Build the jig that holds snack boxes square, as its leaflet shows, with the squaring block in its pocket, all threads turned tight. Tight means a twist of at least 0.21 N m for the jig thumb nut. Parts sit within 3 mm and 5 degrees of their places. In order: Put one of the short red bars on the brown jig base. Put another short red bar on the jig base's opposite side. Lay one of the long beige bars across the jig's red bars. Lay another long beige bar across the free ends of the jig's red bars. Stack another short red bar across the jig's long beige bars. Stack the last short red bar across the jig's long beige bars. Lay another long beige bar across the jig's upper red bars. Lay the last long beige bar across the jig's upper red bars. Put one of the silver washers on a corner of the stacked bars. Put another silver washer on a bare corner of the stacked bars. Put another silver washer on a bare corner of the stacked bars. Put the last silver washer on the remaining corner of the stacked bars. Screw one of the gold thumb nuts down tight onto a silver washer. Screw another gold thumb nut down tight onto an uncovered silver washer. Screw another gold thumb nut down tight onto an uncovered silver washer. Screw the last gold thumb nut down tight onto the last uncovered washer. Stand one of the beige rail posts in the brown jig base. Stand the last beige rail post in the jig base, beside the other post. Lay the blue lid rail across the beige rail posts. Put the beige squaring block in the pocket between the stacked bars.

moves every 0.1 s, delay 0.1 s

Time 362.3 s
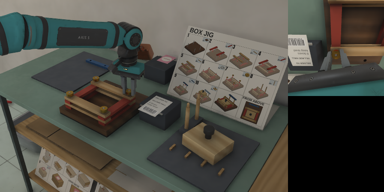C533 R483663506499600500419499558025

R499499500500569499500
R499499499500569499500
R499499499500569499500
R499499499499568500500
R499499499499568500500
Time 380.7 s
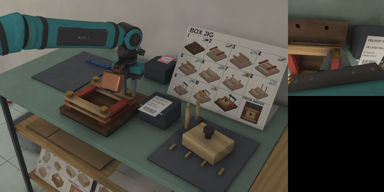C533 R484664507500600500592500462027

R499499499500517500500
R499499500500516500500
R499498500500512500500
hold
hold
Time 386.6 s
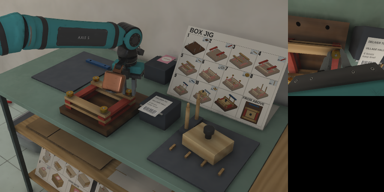C533 R484664507500600500595500470026

hold
R499499499500509500500
R499499499500517500500
R499499499500523500500
R499499500500523500500
R499499500500516500500
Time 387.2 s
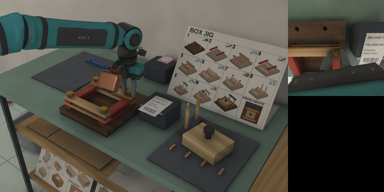C533 R483664506500600500588500453027

hold
hold
hold
hold
R499498499500500500510
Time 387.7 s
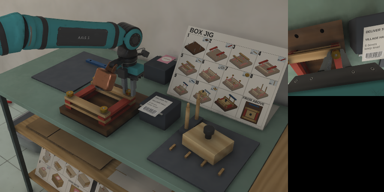C533 R484664506500600500583500444027

R499498499500500500507
hold
R499499500
R499499500500493500500
R499499500500480500500
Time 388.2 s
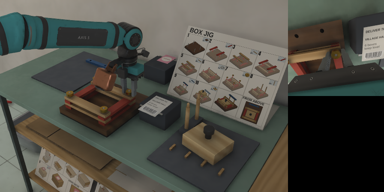C533 R484664506500600500584500445034

R498499500500465500500
R498499499501454500500
R499499499501448500500
R499498499500445499500
R499498500500447499500
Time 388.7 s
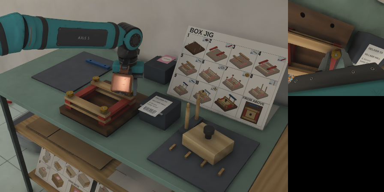C533 R484664506499600500600501508034

R499498500500452499500
R499499500500464500500
R499499499500479500500
hold
hold
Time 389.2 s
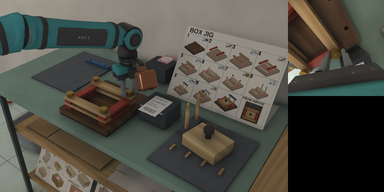C533 R483664506499600500584501555034

hold
R499499500500500499466
hold
hold
hold
R499499500500501500500
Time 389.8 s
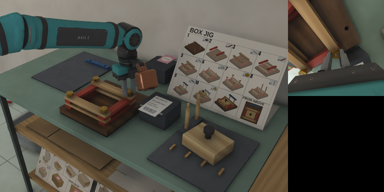C533 R484664506500600500583500555025

R499499500500505500500
R499499500500509500500
R499499500500513500500
R499499500500513500500
R499499499500510500500
hold
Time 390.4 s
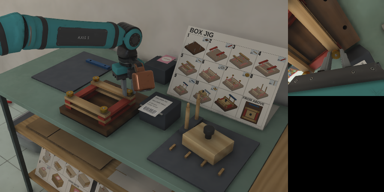C533 R483664507500600500590500544027

hold
hold
R499499500500507500500
R499499500500514500500
R499499500500519500500
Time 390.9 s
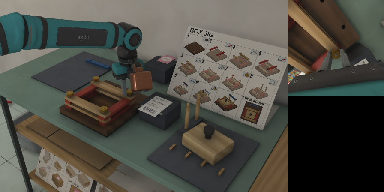C533 R483664506500600500593500538027

R499499499500520500500
R499498499500520500500
R499498499500518500500
R499498500500513500500
hold
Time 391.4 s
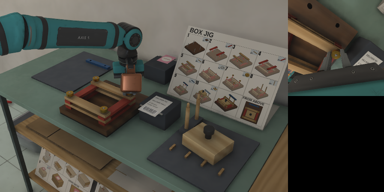C533 R483664506500600500599500510027

hold
hold
hold
R499499500500507500500
R499499500500515500500
R499499499500520499500
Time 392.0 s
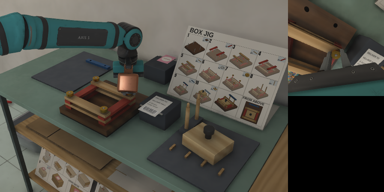C533 R483664507500600500600500502027

R499499499500521499500
R499499499501521500500
R499499500501520500500
R499498500500516500500
hold
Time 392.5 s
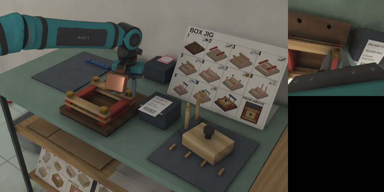C533 R483664506500600500596500472026

hold
hold
hold
R499498499500501500510
R499498499500501500508
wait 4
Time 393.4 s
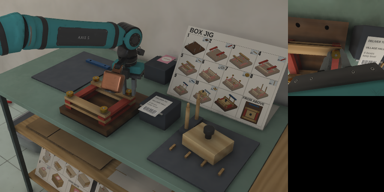C533 R484664507500600500595500468029

hold
hold
R499499500500492500500
R498499500500479500500
R498499500500468500500
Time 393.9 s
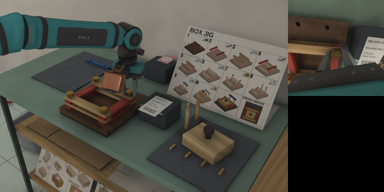C533 R484664506500600500597500476034

R499499500500463500500
R499499499501463500500
R499499499501463500500
R499499499500462500500
R499499500500461499500
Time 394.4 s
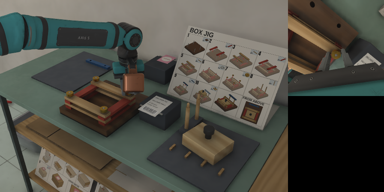C533 R483664506499600500595501532034

R499499500500468499500
R499498500500481499500
hold
R499498499500498500500
R499499499
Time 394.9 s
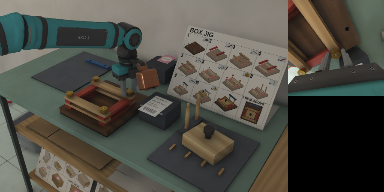C533 R483664507500600500581500558034

hold
R499499500500501500466
hold
hold
hold
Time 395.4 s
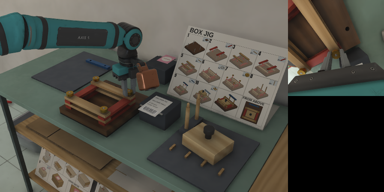C533 R484664506500600500582500558025

R499499500500502500500
R499499500500506500500
R499499500500510500500
R499499500500513500500
R499499499500512500500
hold
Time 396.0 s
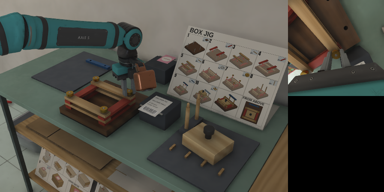C533 R483664507500600500588500548026

hold
hold
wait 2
R499499500500509499500
R499499500500517499500
R499499500500523500500
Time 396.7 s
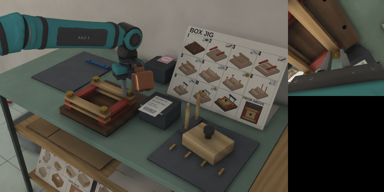C533 R483664506500600500591500541027

R499498499500523500500
R499498499500517500500
hold
hold
hold
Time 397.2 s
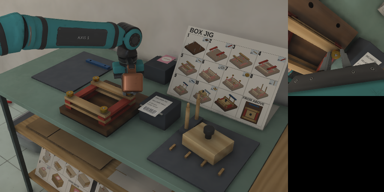C533 R484664506500600500598500517027

hold
R499499500500508500500
R499499500500515500500
R499499500500521500500
R499498499500522500500
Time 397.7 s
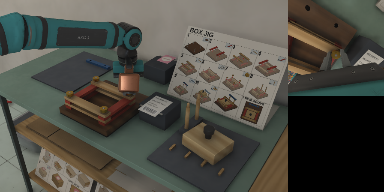C533 R483664507500600500600500503027

R499498499500522500500
R499498499501522500500
R499499500501522500500
R499499500500521500500
R499499500500516500500
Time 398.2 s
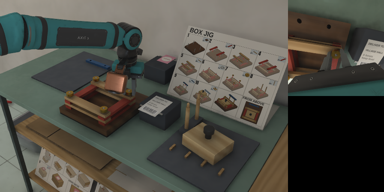C533 R483664506500600500596500471027

hold
hold
hold
hold
R499499499500501500510
R499499499500501500507
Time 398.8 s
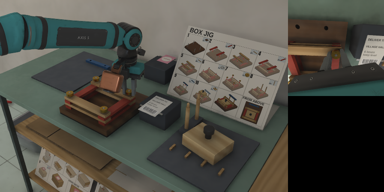C533 R484664507500600500593500464027

hold
hold
R498498500500493500500
R498498500500480500500
R499498500500471500500
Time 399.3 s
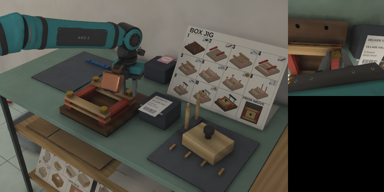C533 R483664506500600500596500472034

R499499500500471500500
R499499499500471500500
R499499499500468500500
R499498499500471499500
R499499500500481499500
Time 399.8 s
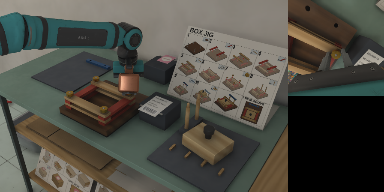C533 R484664506500600500598500518034

hold
hold
hold
R499498499500501500467
hold
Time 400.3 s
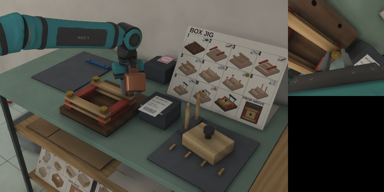C533 R483664506500600500597500525028

hold
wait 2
R499498499500504500500
R499498499500509500500
R499498500500512500500
R499498500500513500500
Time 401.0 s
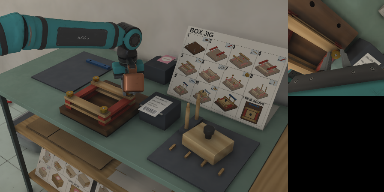C533 R483664506500600500599500517027

hold
hold
hold
hold
R499499499500507500500
R499499499500513500500
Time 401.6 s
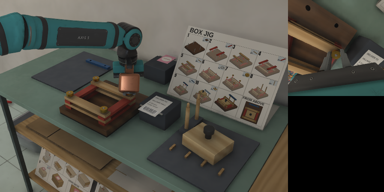C533 R483664506500600500600500510027

R499499500500518500500
R499499500500519500500
R499498500500519500500
R499498499500518500500
R499498499500518500500
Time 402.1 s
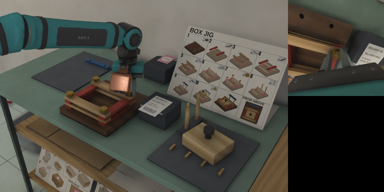C533 R483664507500600500599500483026

R499499499500518500500
R499499500500513500500
hold
hold
hold
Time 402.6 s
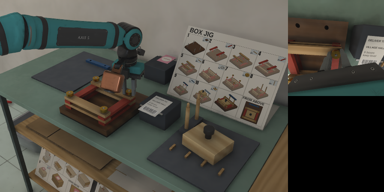C533 R483664506500600499594500466026

R499499500501501500510
R499499500501501500508
hold
hold
R499498499500498499500
R499498499500487499500
